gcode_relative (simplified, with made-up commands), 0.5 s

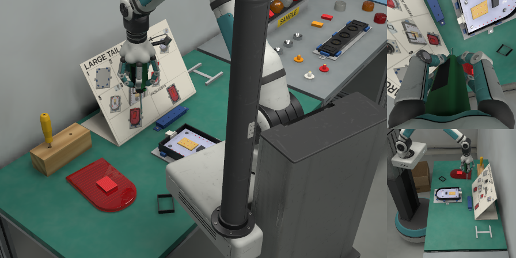R 618 40 256, 4 -1 -100, -51 86 -3, 37, tips 0 -28 146, 27 -7 145, 8 24 144, -14 23 145, -25 -7 146. Base. Camera -606 655 1140, 65 -44 -62, -55 -84 2

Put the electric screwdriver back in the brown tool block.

G91 G1 X54.6 Y124.4 Z-6.0 A-0.2 B0.1 C-5.0 S22.8
M100 (index) 0.0 -1.6 0.1
M100 (middle) 0.8 -1.2 0.1
